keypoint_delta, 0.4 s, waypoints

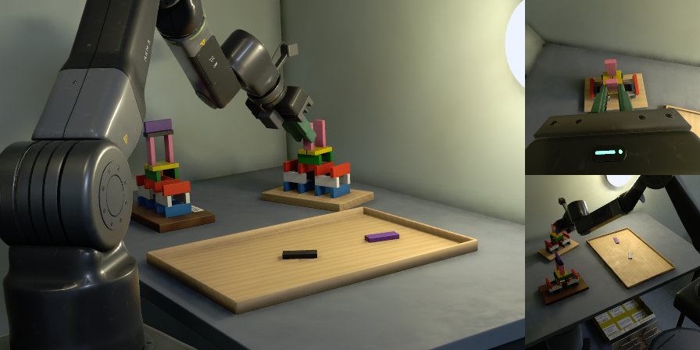R 64 261 1596, 47 71 53, 75 0 -66, 18. Camera 1194, -1 20 98, 100 5 0

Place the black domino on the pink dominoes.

R500493500490500510512501490
